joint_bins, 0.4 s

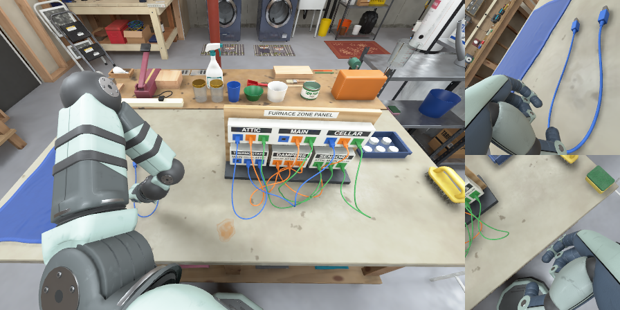R joints 164 47 12 90 47 -58 7, 461 -334 349, -19 80 -57, 58 -38 -72, 19, tips 14 17 91, 14 61 92, 5 36 62, -8 34 56. L joints 126 46 1 134 70 26 87, 248 472 61, 2 8 -100, 21 -97 -8, 19, tips 14 -17 91, 14 -62 91, 5 -37 63, -8 -34 56. Torso joints 827. Base. Head 31 49. Camera 120 40 677, 56 34 -75, 52 -86 0

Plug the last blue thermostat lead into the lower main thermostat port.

129 128 128 128 128 128 128 61 128 128 128 128 128 128 128 128 128 128 128 128 115 105 131 83 124 87 155 61 128 128 128 128 128 128 128 128 128 128 128 128 128 128 128 128 128 128
